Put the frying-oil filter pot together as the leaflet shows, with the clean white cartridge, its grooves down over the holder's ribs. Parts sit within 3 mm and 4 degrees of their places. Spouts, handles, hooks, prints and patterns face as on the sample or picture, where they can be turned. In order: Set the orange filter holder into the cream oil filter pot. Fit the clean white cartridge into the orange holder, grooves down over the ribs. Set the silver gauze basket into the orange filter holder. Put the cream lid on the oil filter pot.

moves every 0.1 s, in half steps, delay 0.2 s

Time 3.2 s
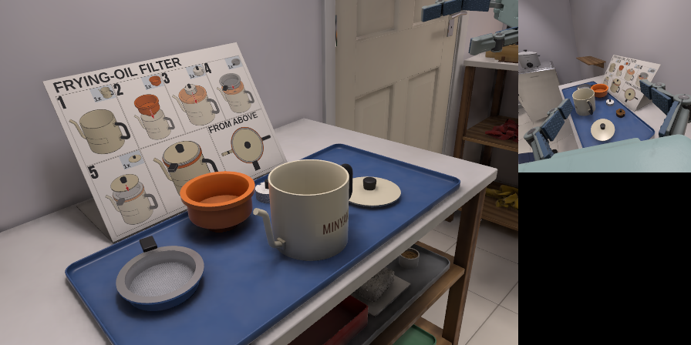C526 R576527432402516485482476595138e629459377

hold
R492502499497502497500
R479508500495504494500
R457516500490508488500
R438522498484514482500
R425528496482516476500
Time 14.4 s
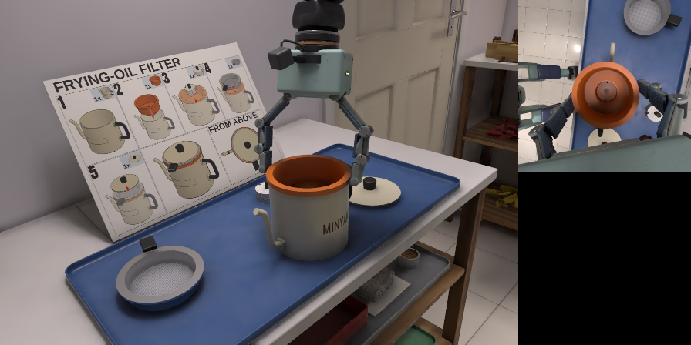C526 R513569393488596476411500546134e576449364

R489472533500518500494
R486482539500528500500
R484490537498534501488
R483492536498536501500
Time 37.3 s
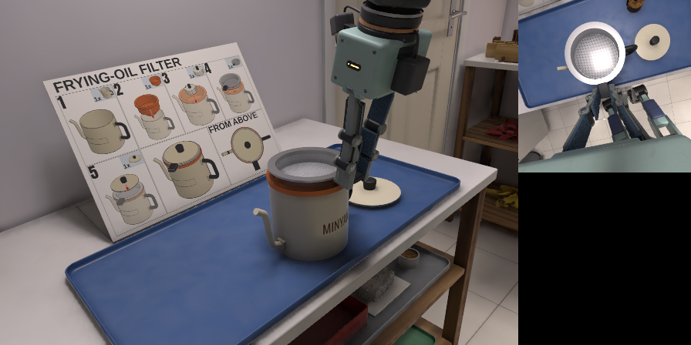C526 R526561376486597517577500564021e547483277

R500510500
hold
hold
R500500500500500500500
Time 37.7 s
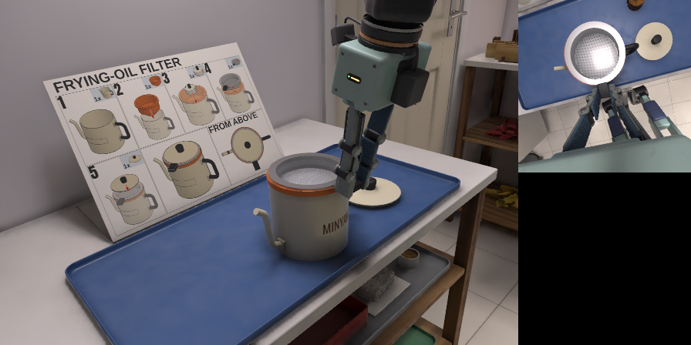C526 R526563376485597518577500564021e547484277

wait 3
R500500500500500500510
R500500500500500500505
hold
hold
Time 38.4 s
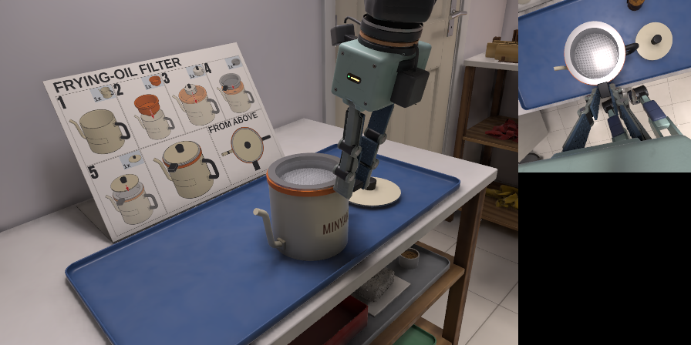C526 R526563376485597518577500564027e547484277

R500494500500500500503
R499480498
R501468502498500501507
R506460513
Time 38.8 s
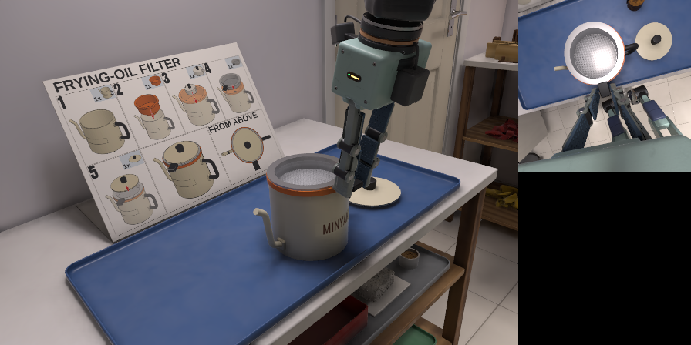C526 R526561376485597518577500564026e547484277

R512462532500498500511
R520480554503498500500
R529502570505498503509
R535518583505496506500
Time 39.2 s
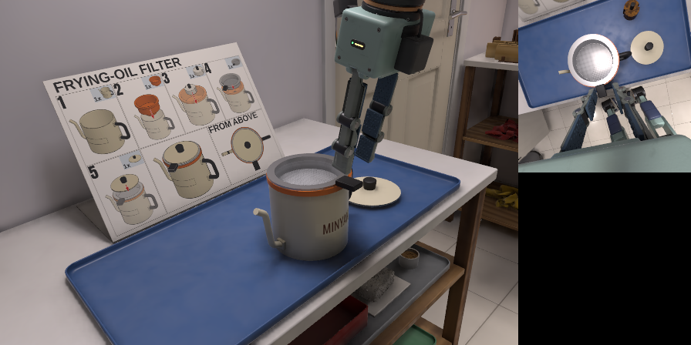C526 R529554382485597518576500565037e546479283

R539524591507494505509
R538526594507494505500
R537530592508494506505e500446608
R534532589508496506500e510450610
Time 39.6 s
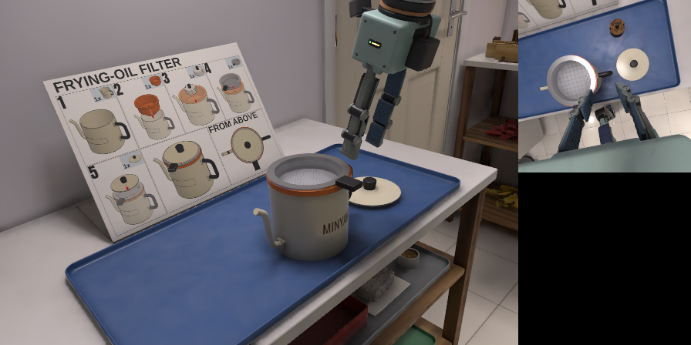C526 R537559401480596521574501568052e542468303

R534538582508496506503
R529546573507496505500
R524552559507496505500
R518558542
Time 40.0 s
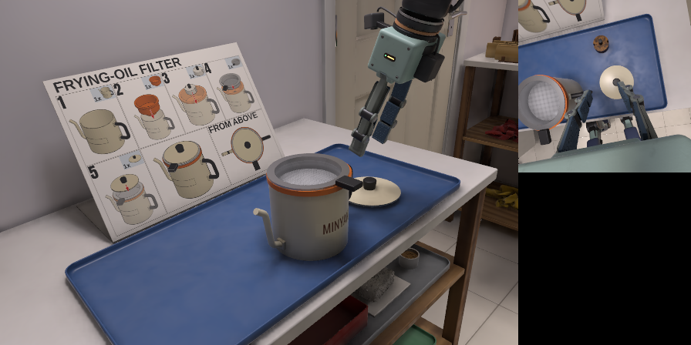C526 R544567419475594524571501570059e545459327

R514558528504500502500
R506550516
R502534506503500500503
R500516500
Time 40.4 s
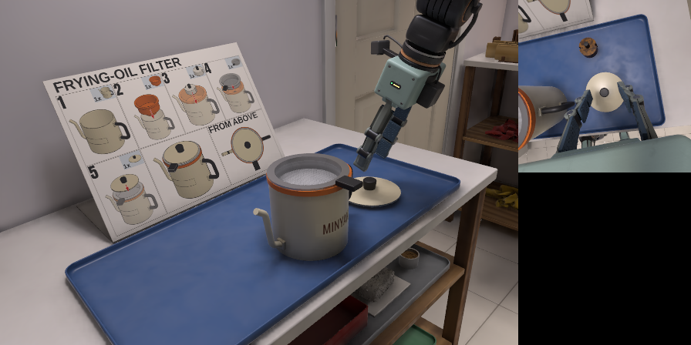C526 R547579426473593526570501571059e544459343

R500504497
hold
hold
hold
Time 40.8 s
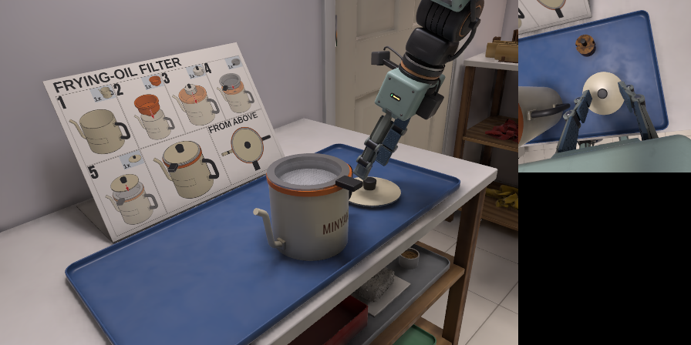C526 R547581426473592527570500571062e544460344

hold
R495510494499498498485
R491518489499496498481
R492526491
R499528496500498500500
R500528497
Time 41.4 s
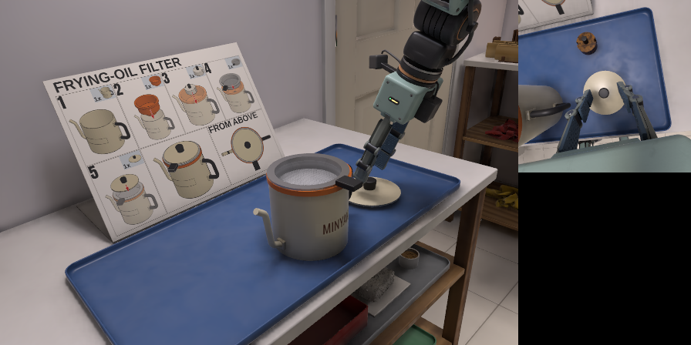C526 R545584425473593526569500573046e542461345

R502522499
R500512500
hold
R500504500500500500490
